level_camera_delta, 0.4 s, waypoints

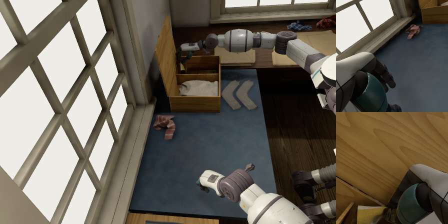R -33 1008 1615, -52 85 7, -84 -52 12, 0, tips 20 42 154, 26 61 154, 6 60 154. L 78 1002 605, 10 99 14, 79 0 -61, 40, tips 21 -28 153, 30 -88 155, 6 -88 155. Base. Camera 1156, -8 67 74, 99 11 0

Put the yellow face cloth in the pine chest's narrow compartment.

R524553498499500494500t504530488i503483493m501492496 L500500500500500500501t500500500i500500500m500500500
